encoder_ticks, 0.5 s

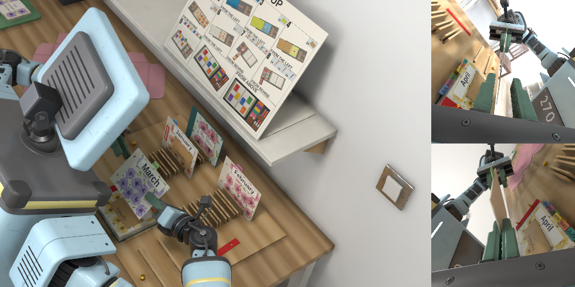R joints 92 67 -77 128 -24 37 -38, 365 -92 143, -12 98 -13, 65 -2 -76, 1. L joints 83 63 -64 128 145 -38 149, 371 76 152, -12 -98 -13, -73 0 69, 24. Torso joints 341. Base. Camera -156 -919 1380, 45 53 -72, 82 -56 10
3098,2814,1170,3506,1778,2464,1616,1,2995,2760,1318,3502,3693,1616,3745,24,341,0,0,2048

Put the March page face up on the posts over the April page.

3121,2823,1061,3513,1771,2460,1908,0,3090,2818,1270,3570,3419,1539,3755,24,341,0,0,2048
